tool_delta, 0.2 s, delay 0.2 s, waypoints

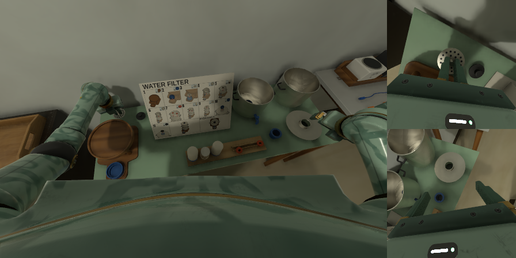R 505 459 241, 42 80 43, 72 -1 -69, 110. L -410 634 422, -8 98 20, 91 -1 41, 12. Base. Head -1 63. Camera 707, 0 89 45, 100 0 0

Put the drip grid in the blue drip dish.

R500500499 L465489431500499500489 B500500500
